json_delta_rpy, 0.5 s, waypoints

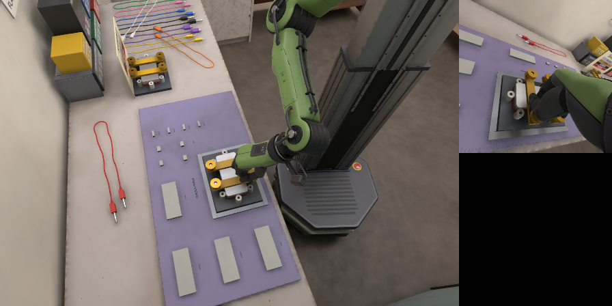R 287 -468 67, 1 1 -100, -26 -97 -2, 0, tips 31 63 109, 19 52 122, 4 59 123, -10 43 56. Base. Camera 602 -534 728, -51 2 -86, 3 100 1

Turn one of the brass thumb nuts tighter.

{"arm": {"position": {"x": -3.5, "y": 8.8, "z": 2.6}, "rotation": {"roll": 0.0, "pitch": -0.1, "yaw": -0.1}, "thumb": {"thumb_x": -8.7, "thumb_y": 5.2, "thumb_z": -0.8}, "index": {"index_x": -0.9, "index_y": -14.8, "index_z": -6.2}, "middle": {"middle_x": 1.0, "middle_y": -19.1, "middle_z": -8.1}, "ring": {"ring_x": 0.0, "ring_y": 0.1, "ring_z": 0.0}}, "base": {"forward": -0.3, "left": 0.0, "turn_left": 0.0}}
